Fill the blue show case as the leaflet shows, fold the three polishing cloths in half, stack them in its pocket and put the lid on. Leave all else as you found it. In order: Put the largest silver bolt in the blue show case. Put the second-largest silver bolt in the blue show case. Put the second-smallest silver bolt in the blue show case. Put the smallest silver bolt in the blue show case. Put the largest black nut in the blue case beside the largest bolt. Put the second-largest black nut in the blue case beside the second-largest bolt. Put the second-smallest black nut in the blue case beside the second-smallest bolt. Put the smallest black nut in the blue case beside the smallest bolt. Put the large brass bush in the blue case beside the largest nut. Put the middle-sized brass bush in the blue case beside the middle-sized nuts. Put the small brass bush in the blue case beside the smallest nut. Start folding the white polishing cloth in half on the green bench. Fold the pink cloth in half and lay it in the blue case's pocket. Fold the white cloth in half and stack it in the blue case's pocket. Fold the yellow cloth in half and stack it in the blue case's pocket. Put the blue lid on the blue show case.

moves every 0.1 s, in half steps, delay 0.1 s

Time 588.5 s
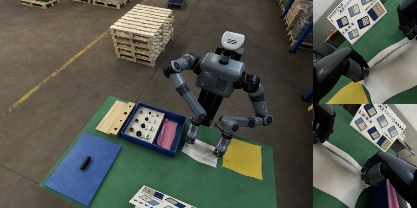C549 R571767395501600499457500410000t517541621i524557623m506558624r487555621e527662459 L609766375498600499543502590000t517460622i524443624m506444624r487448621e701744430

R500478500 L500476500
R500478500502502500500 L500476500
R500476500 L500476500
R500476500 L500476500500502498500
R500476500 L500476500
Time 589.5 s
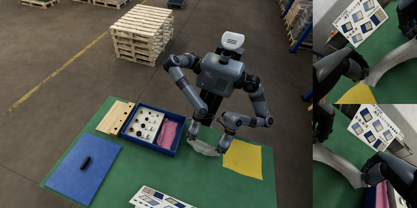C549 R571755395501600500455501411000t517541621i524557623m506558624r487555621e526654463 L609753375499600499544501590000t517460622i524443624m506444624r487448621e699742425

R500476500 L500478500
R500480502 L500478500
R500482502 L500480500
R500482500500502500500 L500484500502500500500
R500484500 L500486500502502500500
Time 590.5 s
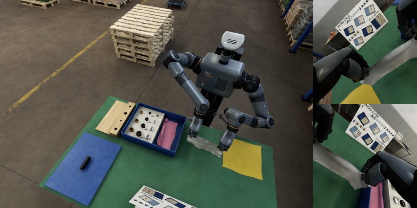C549 R571746395501600500454500411000t517541621i524557623m506558624r487555621e525650467 L609744375499600500546501589000t517460622i524443624m506444624r487448621e697740420

hold
hold
hold
hold
hold
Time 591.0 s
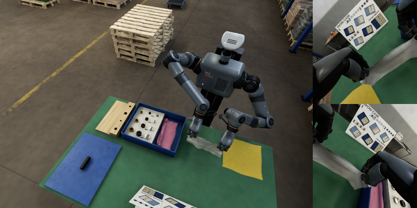C549 R571746395501600500454501411000t517541621i524557623m506558624r487555621e525650467 L609745375499600500546501589000t517460622i524443624m506444624r487448621e697740421

hold
hold
hold
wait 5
R498496500500504502500 L496496496500502500500
R498494498500506502500 L494494492500506500500
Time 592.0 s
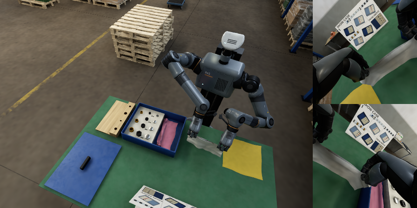C549 R571746395501600500454501411000t517541621i524557623m506558624r487555621e525650467 L609745375499600500546501589000t517460622i524443624m506444624r487448621e697740421

R498494498500508500500 L492494488500508500500
R496494498500510500500 L488492486500510500500
R494490498500510500500 L484490482500512500500
R494488498500512500500 L482490480500512502500
R492488496500516500500 L480488478500514502500
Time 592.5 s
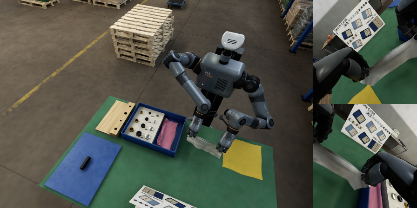C549 R570744395500600500447500415000t517541621i524557623m506558624r487555621e526649467 L606743371499600500553500585000t517460622i524443624m506444624r487448621e695738417

R492486496500518500500 L478486476500518500500
R492484494500518500500 L476484472500520500500
R492484494500520500500 L474484470500520500500
R492484494500520500500 L472484472498518500500
R494484494500520500500e516490494 L472484472498518502500
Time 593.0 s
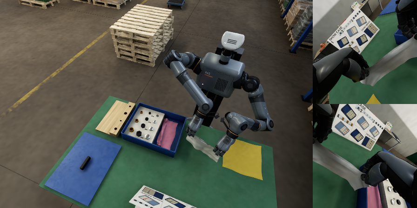C549 R568740393500600500434500425000t517541621i524557623m506558624r487555621e528648466 L600739364499600500567500574000t517460622i524443624m506444624r487448621e690735411

R494484494500520500500 L472484472500520502500
R494484494500520500500 L472484472500520500500
R494484492500520500500 L472484474500520500500
R494486494500520502500 L470484476500520500500
R496486498500520502500 L470486480500520500500
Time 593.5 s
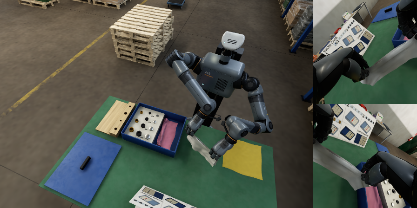C549 R566736391500600500420501439000t517541621i524557623m506558624r487555621e531647464 L592735357499600500580500560000t517460622i524443624m506444624r487448621e683730404

R498486502500520500500 L472488486498520502500
R498488506500520500500 L474488492498520502500
R500492510500518500500 L474490498500520500500
R502494516500520500500 L474492504500520500500
R502494522500520500500 L474496508500520500500
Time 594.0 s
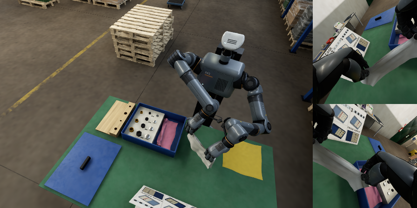C549 R565733392500600500410500456000t517541621i524557623m506558624r487555621e534646463 L584731353499600500590501543000t517460622i524443624m506444624r487448621e676726400

R502496526500520500500 L474498516500520500500
R504498530500520500500 L474498522500520502500
R504500532500520500500 L476498524500518502500
R506500534500520500500 L476498526500518500500
R506500534500520500500 L476500528500520500500
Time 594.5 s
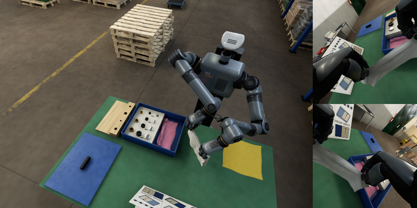C549 R566732399500600500403500474000t517541621i524557623m506557624r487555621e535645463 L577731358499600500597501526000t517460622i524443624m506444624r487448621e671725398

R506500534500520500500 L476500528500520500500
R506500532500520500500 L476500528500520500500
R506500530502520500500 L476500528500520500500
R506500530502520500500 L474500530500520500500
R506502530500520500500 L474500530500520500500
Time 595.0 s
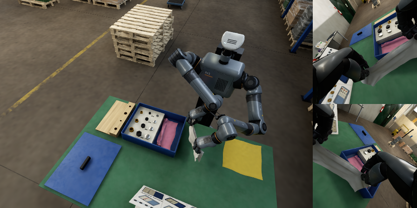C549 R568732408500600500400500493000t517541621i524557623m506557623r487555621e535644463 L570731365499600500600501506000t517460622i524443624m506444624r487448621e666724397

R504502530500520500500 L476500530500520500500
R504502530500520500500 L476500532502520502500
R504502530500520500500 L474504532502520500500
R504506528500520500500 L474506534500520500500
R502512528502520500500e502500498 L472510534500520500500
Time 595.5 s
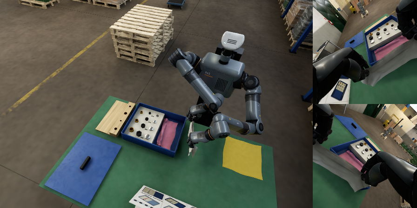C549 R569733417500600500401500513000t517541621i524557623m506557623r487555621e535644463 L563731374499600501599501487000t517460622i524443624m506444624r487448621e661723397

R500518530502518500500 L470518534500520500500
R496524526500516500500 L472524532500516500500
R492528522500514500500 L472528528500514502500
R486528520500510500500 L470528526500512502500
R480528520500508500500 L468526524500508500500
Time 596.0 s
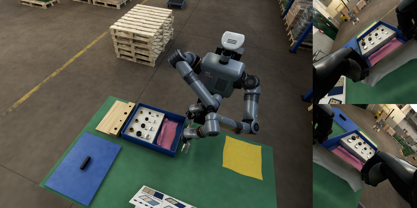C549 R568738424500600500404500529000t517541621i524557623m506557623r487555621e534646463 L555737383499600500595501470000t517460622i524443624m506445624r487448621e655725398

R474524518500506500500 L466524522500504500500
R468520518502504498500 L464520518500504500500
R464516516 L462518518
R462516516500500500500 L462516516
R466520514 L464520514
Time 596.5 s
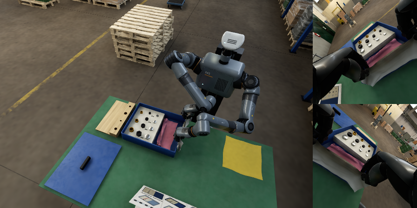C549 R561744429501600501406500534000t517541621i524557623m506557623r487555621e528648465 L545743388499600501594501465000t517460622i524443624m506445624r487448621e647725400

R468524512 L468522512
R474526510 L474526510
R480526508 L480528508
R484526506 L486528506
R488524504 L490524504
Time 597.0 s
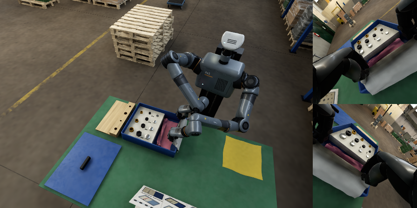C549 R553751432500600500406500534000t517541621i524557623m506557623r487555621e524651468 L537750392499600501594501465000t517460622i524443624m506445624r487448621e641726403

R492522504 L492522502
R494518504 L494518504498500502500
R496514502e504502496 L496514504
R496510500 L496510502
R498504500
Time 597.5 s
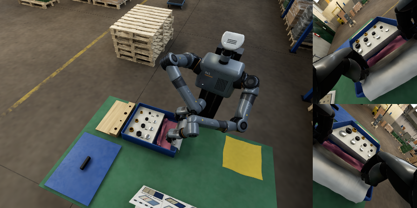C549 R550757433500600500406500534000t517541621i524557623m506557623r487555621e523653467 L534755392499600500594501465000t517460622i524443624m506445624r487448621e640728404

hold
L500500500
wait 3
R498504502 L498504502
R496510502 L498510502500500498500
R496514502 L496514502
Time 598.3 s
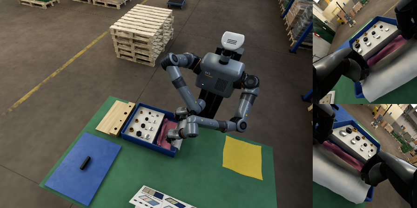C549 R550758433500600500406500534000t517541621i524557623m506557623r487555621e523654467 L534756392499600500594501465000t517460622i524443624m506445624r487448621e640728405

R496516502 L494516502
R494520502 L494520502
R494522502 L496522502
R494522502 L494520502
R492520502 L492522504
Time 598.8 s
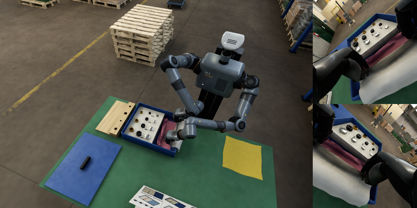C549 R548763433500600500406500534000t517541621i524557623m506557623r487555621e523657465 L533761393500600500594500465000t517460622i524443624m506445624r487448621e639729406

R490520504 L492522504
R490522504 L492520504
R488520504 L490520504
R488518504 L488520506
R486518506 L486518506
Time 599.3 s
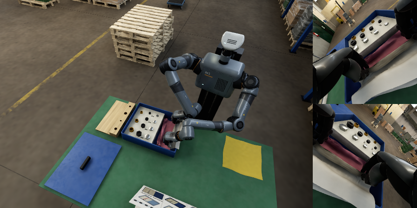C549 R546769434500600500406500534000t517541621i524557623m506557623r487555621e522660464 L530767394499600500594501465000t517460622i524443624m506445624r487448621e637730407

R484516508 L484516506
R484514506 L482514506
R482514506 L482512506e486488498
R480512508 L482510506e488482494
R480508508 L482508506e484484498
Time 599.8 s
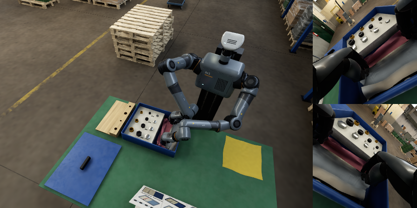C549 R541773436500600500406500534000t517541621i524557623m506557623r487555621e520662465 L525772396500600500594501465000t517460622i524443624m506445624r487448621e633729409

R482506508 L480506508
R482506508 L480506508
R482504508 L482504508
R484502506 L486504508
R490502504 L490502504
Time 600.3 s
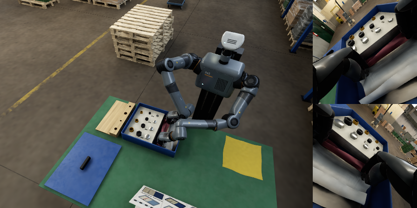C549 R536775438500600500406500534000t517541621i524557623m506557623r487555621e517662468 L520774398500600500594501465000t517460622i524443624m506445624r487448621e628726410

R492502504 L492502502
L494500502
hold
hold
hold
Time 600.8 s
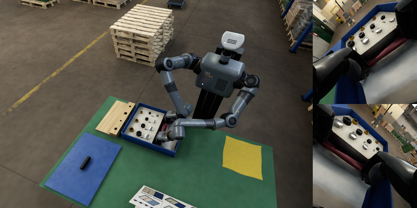C549 R534776439500600500406500534000t517541621i524557623m506557623r487555621e516662469 L518774398499600500594501465000t517460622i524443624m506445624r487448621e626725411

R498500500 L498500500
R494500502 L496500502
R492500502 L492500504
R492498502 L492500504
R492498502500502500500 L492498502
R494500504 L492498502
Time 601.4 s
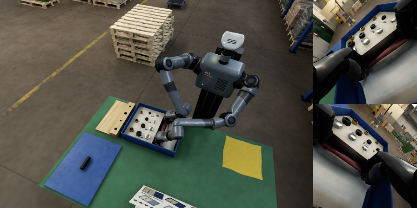C549 R532776439500600500406500534000t517541621i524557623m506557623r487555621e516662470 L516774399500600500594501465000t517460622i524443624m506445624r487448621e624725412

R494500502 L494498502
R496500502 L496500502
L498500502
hold
R500498500
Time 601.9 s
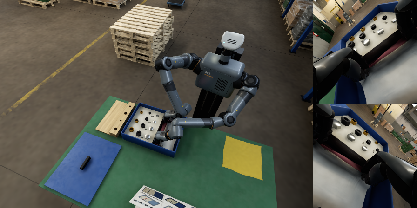C549 R531776440500600500406500535000t517541621i524557623m506557623r487555621e515662471 L515774399499600500594501465000t517460622i524443624m506445624r487448621e623724412

hold
R500500500t501501500
Rt501498500i500501500m500502500r500503500 Lt500501500i500499500m500498500r500496500
Rt500491502i501506501m500506501r499508500 Lt500508501i500495500m500493500r499491500
Rt500487502i501509501m500508501r499509500 Lt499512502i501491501m500490501r499492499
Rr499508500 Lt499511502r499491500
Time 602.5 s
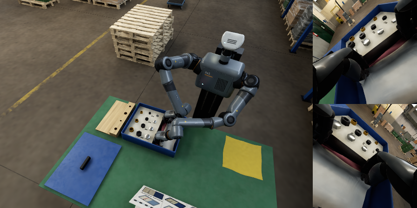C549 R531776439500600500406500535005t517538622i525559624m506560624r486558621e515662471 L515774399499600500594501465004t517462622i525442624m506442624r487444621e623724412

Lr499493500
hold
Rm500501500r500501500
hold
hold
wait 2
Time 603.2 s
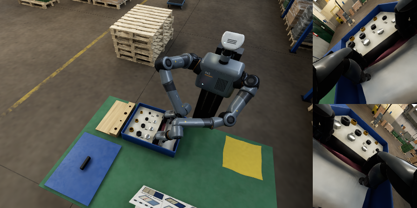C549 R531776439500600500406500535022t517528623i525566624m506566624r486566621e515662471 L515774399499600500594501465022t516473624i525434625m506434625r486434621e623724412

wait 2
R500494500 L500494500
R500488500 L500488500
R500482500 L500480500
R500476500 L500476500
R500472500 L500472500
R502468500 L502468500
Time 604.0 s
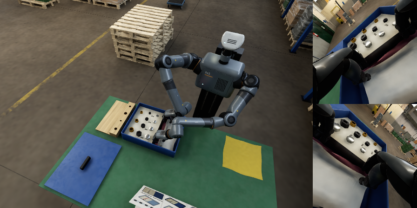C549 R531772439500600500406500535022t517528623i525566624m506566624r486566621e515659472 L515770399499600500594501465022t516473624i525434625m506434625r486434621e623723411

R504464500 L504462498
R506460498 L506460498
R508458498500498500500 L506458498
R508458496e506472516 L508458498
R508460498 L510460496
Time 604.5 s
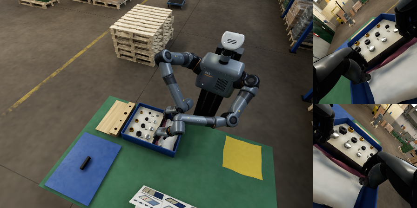C549 R532762439500600500406500534022t517528623i525566624m506566624r486566621e514653477 L516760399499600500594501465022t516473624i525434625m506434625r486434621e624721409

R508462498 L510460496
R508464496 L508464498e508484486
R506468498 L506468498e508478484
R506474498 L506472496e506482486
R506480498 L504478498
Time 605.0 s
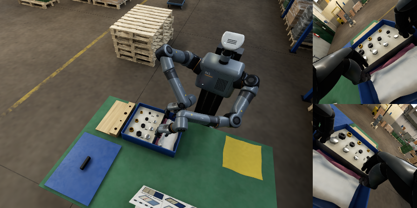C549 R534751438500600500406500534022t517528623i525566624m506566624r486566621e515647481 L519750398499600500594501465022t516473624i525434625m506434625r486434621e627717405

R504488500 L502488500
R500496500 L500496500
hold
hold
R506498498500496500500t500497500i500503500m500502500r500503500 L512498496500496500500t501501500i500498500m500498500r500499500
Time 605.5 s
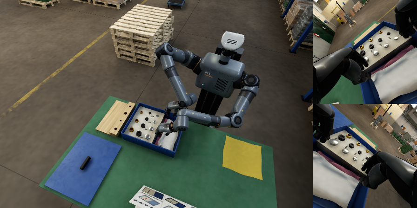C549 R535748438500600500406500534022t517528623i525566624m506566624r486566621e516646482 L519747398500600500594501465022t516473624i525434625m506434625r486434621e627716404

R514496494500490500500 L526496490500490502500t501502500i500497500m500497500r500498500
R520494492500488500500m500502500 L538496486502488502500
R524494490500486500500 L544496482502486500500
R526494488500482500500 L552494478500482498500
R528492486500480500500 L558492478500478498500
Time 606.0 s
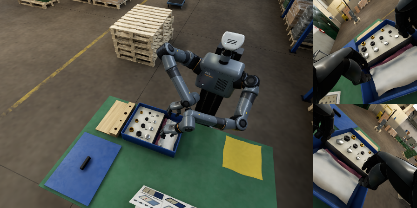C549 R539747436500600500403500524027t517525623i526569624m506569624r485569621e517645481 L528746394499600501597501475027t517474624i525431625m506431625r486432621e635719401

R532492482500476500500 L566492478500476500500
R536492480500474500500 L574492474500476500500
R536494478500474500500 L576496472502474500500
R532496474500474498500 L572498472502472500500
R528502472500472498500e518494484 L570502474500474498500
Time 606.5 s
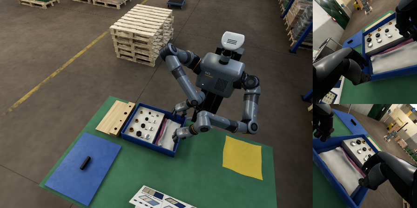C549 R548745431500600501400500500027t517525623i526569624m506569624r485569621e521644477 L547744387498600501600502500027t517475624i526431625m506431625r485432621e654725399

R526504470500472500500 L568506474500474498500
R526506468500472500500 L566508474500472498500
R526508466498472500500 L566510472500472498500
R524508464498474500500 L566508474500474500500
R524508464500474500500 L564508476500474500500
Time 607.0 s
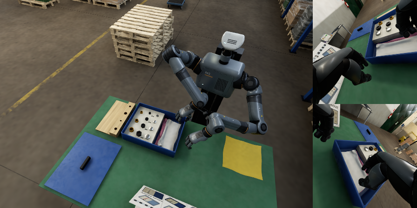C549 R556747422500600500404501473027t517525623i526569624m506569624r485569621e526644472 L566746379498600500597501526027t517475624i525431625m506431625r485432621e671729401

R526508464500472500500 L564510476500474498500
R528510462500472500500 L566510478500474498500
R530512458500474500500 L566512476500474500500
R536514454498476498500 L568516472500474500500
R538518452498480498500 L566520468502478498500
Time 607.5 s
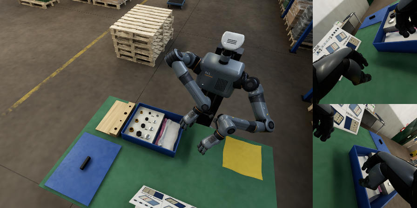C549 R564750411500600501413501450027t517525623i526569624m506569624r485569621e530646466 L585749373498600500587502549027t517475624i525431625m506431625r485432621e687731407

R540522454500484500500 L562522466502484498500
R540524452500486500500 L558524466500486500500
R542524452498486500500 L558526466498486500500
R542524454498486500500 L556526466500488498500
R540522456498488500500 L554524466500488498500
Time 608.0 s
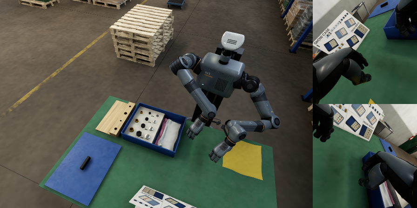C549 R575756397500600501422501437027t517525623i526569624m506569624r485569621e537653456 L602755363498600500578501562027t517475624i525431625m506431625r485432621e700731414

R536522460500490498500 L550522468500488500500
R532520464500490498500 L546520472500490500500
R528516468498490500500 L540518478500492500500
R526512472498492500500 L532514480498492500500
R520512478498494500500 L526512484
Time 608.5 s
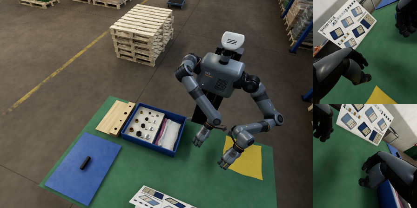C549 R584762387501600501429501430027t517525623i526569624m506569624r485569621e545661450 L614761355498600500572501570027t517475624i526431625m506431625r485432621e707730419

R514510484500496500500 L520508488500496500500
R508504492 L512506494
R502500498
hold
hold
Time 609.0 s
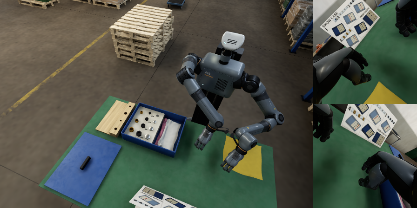C549 R587764384501600501430501428027t517525623i526569624m506569624r485569621e548664448 L618763353498600500570501571027t517475624i525431625m506431625r485432621e709730421

hold
B500500501
B500500509
B500500523
R502500500 L502498500 B500500540
R506500498500498500500 L506500500500498500500 B500500554
